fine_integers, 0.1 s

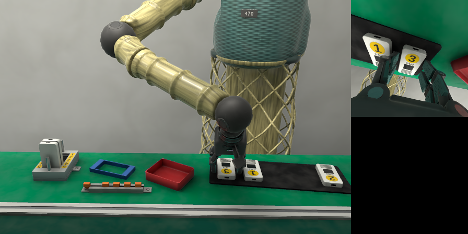R 620 46 788, -48 -14 -86, 28 -96 0, 61. Base. Camera 1420 215 1257, -86 -36 -37, -38 92 0
62010,4598,78825,29371,4193,-7931,6051,0,0,0

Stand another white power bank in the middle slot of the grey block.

61877,4502,78440,29378,4199,-7917,6049,2,-2,2
